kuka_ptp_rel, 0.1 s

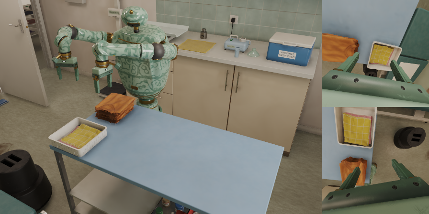R joints 124 21 -106 68 -104 111 -12, 586 -144 308, 6 1 -100, 35 -94 1, 91. L joints 120 18 -97 66 -113 115 101, 592 115 308, 10 -1 -99, 99 2 10, 90. Torso joints 301. Base. Camera 1602 1039 1001, -74 -42 -52, -49 87 -2

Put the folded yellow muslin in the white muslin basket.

END
